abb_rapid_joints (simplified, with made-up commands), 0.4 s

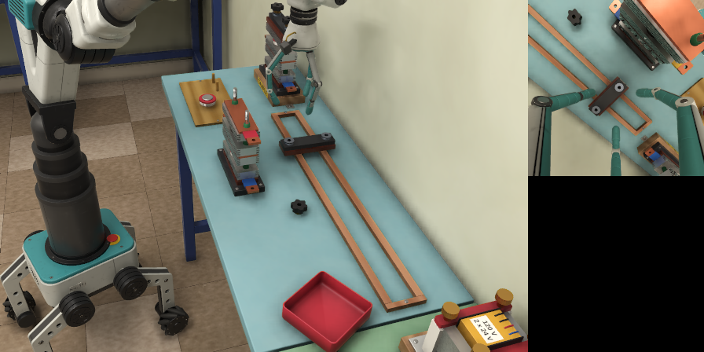R joints -5 131 -4 101 -52 66 102, 477 -425 156, 1 -1 -100, 10 100 0, 84, tips 0 -49 200, 42 24 200, -42 24 199. Torso joints 250. Camera -305 -1292 828, 49 62 -61, 80 -60 4
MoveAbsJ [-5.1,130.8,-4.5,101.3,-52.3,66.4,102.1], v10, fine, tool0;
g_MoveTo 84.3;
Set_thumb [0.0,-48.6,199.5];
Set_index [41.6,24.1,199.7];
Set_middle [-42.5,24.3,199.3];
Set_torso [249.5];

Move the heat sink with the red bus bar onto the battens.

MoveAbsJ [21.1,122.0,-10.2,111.3,-59.5,84.0,61.0], v300, fine, tool0;
Set_thumb [0.0,-48.4,199.5];
Set_index [42.4,24.7,199.1];
Set_middle [-41.9,24.1,199.4];
